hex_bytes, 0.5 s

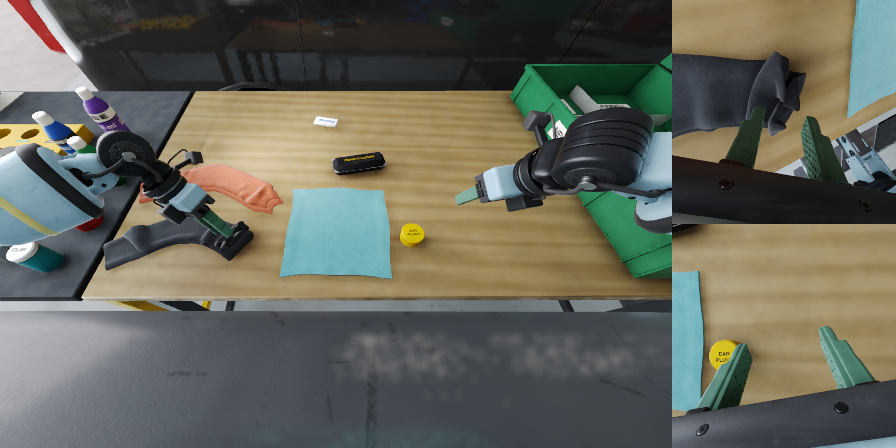R 288 378 303, -6 91 42, 98 -1 17, 65. L -254 455 271, 40 90 -15, 81 -43 -40, 36. Base. Head 0 58. Camera 517, 0 85 53, 100 0 0

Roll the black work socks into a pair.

80080080080080080067C7F88CD801BD8811833A34800800800800800
